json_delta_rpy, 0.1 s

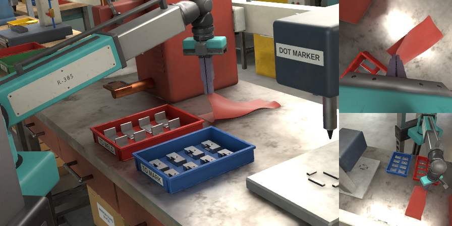R 616 -437 93, 0 0 -100, -15 -99 0, 2. Camera -920 -771 601, 90 28 -34, 25 -96 -12

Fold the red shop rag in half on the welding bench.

{"arm": {"position": {"x": -0.1, "y": 3.1, "z": -5.6}, "rotation": {"roll": -0.3, "pitch": 0.2, "yaw": 0.5}, "grip": 0.03}}
